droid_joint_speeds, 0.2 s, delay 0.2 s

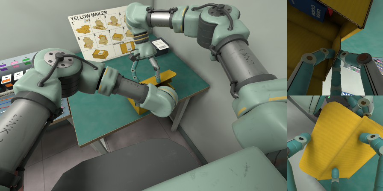R joints 95 23 -105 66 161 -132 78, 510 -198 987, -45 -11 -88, 86 20 -47, 104, tips 0 -60 147, 52 30 147, -52 30 147. L joints 89 -17 -115 96 90 -122 144, 487 -120 927, 75 16 -64, -65 38 -66, 0, tips 0 9 145, 8 -3 146, -6 0 145. Torso joints 392. Base. Head -19 52. Camera 98 -25 1419, 58 -20 -79, -32 -95 0

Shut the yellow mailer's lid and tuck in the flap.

[0.00, 0.00, 0.00, 0.00, 0.00, 0.00, 0.00, 0.27, 0.000, 0.000, 0.000, 0.000, 0.000, 0.000, 0.000, 0.000, 0.000, 0.00, -0.01, 0.00, 0.00, 0.00, 0.00, 0.00, 1.00, 0.000, 0.064, 0.036, 0.076, -0.056, 0.067, -0.094, -0.021, 0.065, 0.000, 0.000, 0.000, 0.00, 0.00, 0.00]
